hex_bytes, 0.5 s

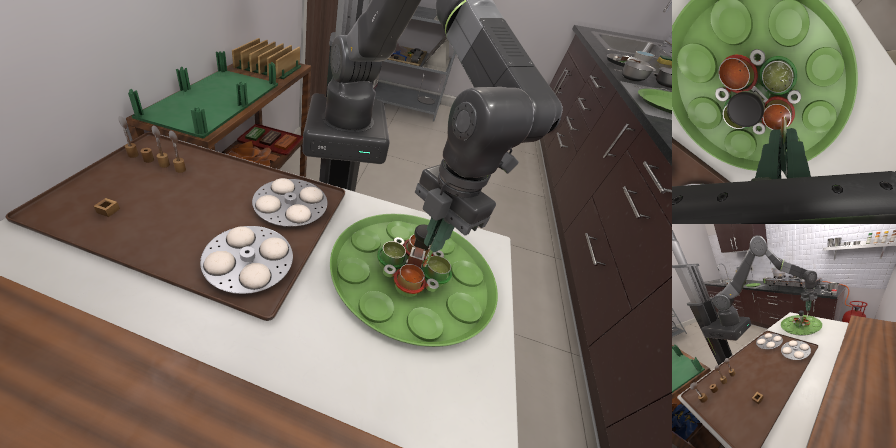R 209 404 417, 0 100 1, 53 1 -85, 5. Base. Camera 552, 7 67 74, 100 -10 0

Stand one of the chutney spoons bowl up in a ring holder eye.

8FE8C19277F67E893BFFF800800800
